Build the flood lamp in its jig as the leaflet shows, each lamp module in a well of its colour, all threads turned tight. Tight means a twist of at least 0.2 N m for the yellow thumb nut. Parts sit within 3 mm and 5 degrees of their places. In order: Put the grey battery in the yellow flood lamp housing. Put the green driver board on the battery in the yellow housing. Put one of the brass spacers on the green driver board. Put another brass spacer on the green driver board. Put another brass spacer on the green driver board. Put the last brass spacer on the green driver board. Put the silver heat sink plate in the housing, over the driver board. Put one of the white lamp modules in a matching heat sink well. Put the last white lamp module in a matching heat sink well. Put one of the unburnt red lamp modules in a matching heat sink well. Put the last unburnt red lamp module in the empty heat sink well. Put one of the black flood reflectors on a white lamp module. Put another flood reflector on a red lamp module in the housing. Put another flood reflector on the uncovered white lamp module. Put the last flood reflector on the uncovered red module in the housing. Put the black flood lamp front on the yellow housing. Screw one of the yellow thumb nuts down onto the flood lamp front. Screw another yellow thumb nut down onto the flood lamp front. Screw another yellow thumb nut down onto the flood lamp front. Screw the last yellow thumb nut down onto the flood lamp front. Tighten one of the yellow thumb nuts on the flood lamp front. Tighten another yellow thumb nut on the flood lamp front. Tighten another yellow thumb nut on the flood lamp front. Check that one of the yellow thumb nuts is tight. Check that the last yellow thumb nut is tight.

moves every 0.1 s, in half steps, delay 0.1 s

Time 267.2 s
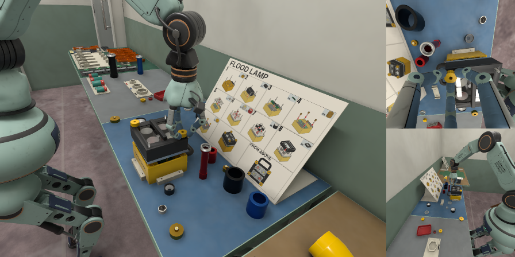C532 R499578371501600499401501512019t500483645i515508646m485508646e428472396

hold
hold
R502502500500492500500t500506498i492496497m507495497
R502502500500480500500t500501500i499500500m501500500
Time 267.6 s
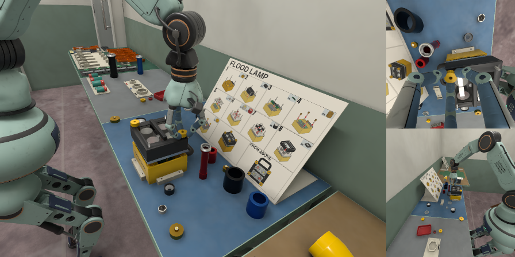C532 R499578371501600499401501514019t500483645i515508645m485508646e427472396

R502504500500446500500t500498500i502501500m498501500
R500504500500408500500t500497500m498502500
R500504500500392500500i502500500
R500500500500390500500
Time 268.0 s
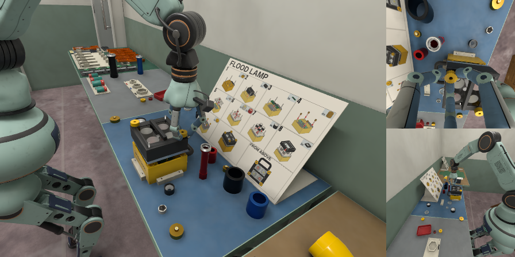C532 R499578371501600500403500475024t500481646i517511646m482509646e428472396

R500500500500388500500t500500499
R500500500500390500500t500501500
R500500500500390500500m499500500
R500500500500390500500t500499501i501501500m499501500
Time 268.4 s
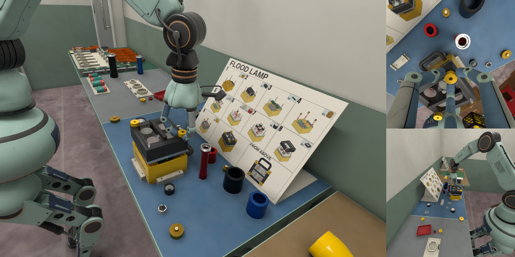C532 R499579371500600500454500411025t500480645i518510646m482510646e428472396

R500500500500390500500m499501500
R500500500500390500500t500498500i502501500m499501500
R500500500500390500500t500498500
R500500500500390500500
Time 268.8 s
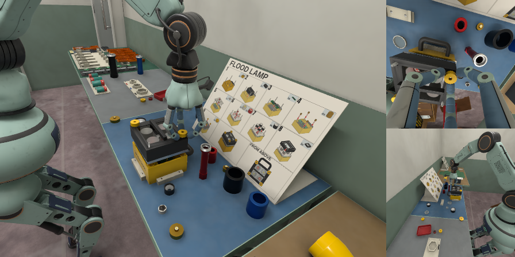C532 R499579371500600500535500406027t500479646i519511646m481511646e428472396

R500500500500390500500
R500500500500390500500
R500500500500390500500
R500500500500390500500
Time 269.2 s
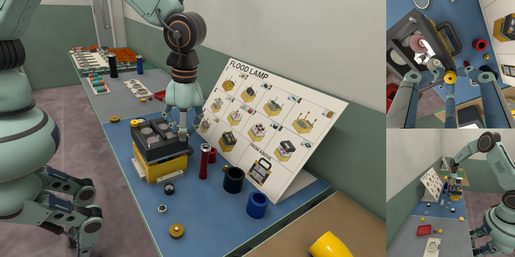C532 R499579371500600500593500463029t500477646i520511646m481511646e428472396

R500500500500388500500
R500500500500390500500
R500500500500390500500
R500500500500390500500
